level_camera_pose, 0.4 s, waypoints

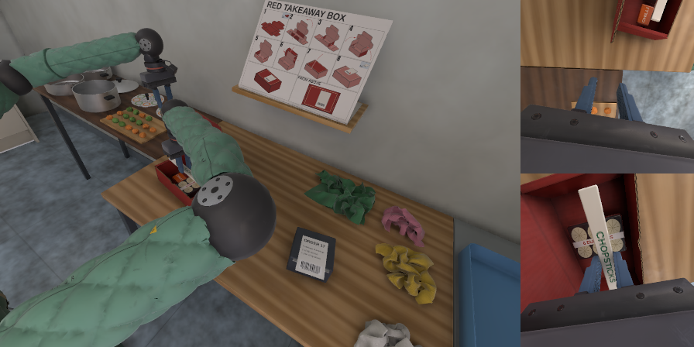R -223 569 650, 0 100 -1, -68 -1 -73, 21. L -334 441 872, 11 99 -10, -68 0 -73, 33. Base. Camera 1475, 5 66 75, 100 -8 0
R444642413500600499432499427021 L417610468511599490432500427033 B500500500

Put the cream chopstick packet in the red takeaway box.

R444655413500600500432500427018 L417610468510599490432500427033
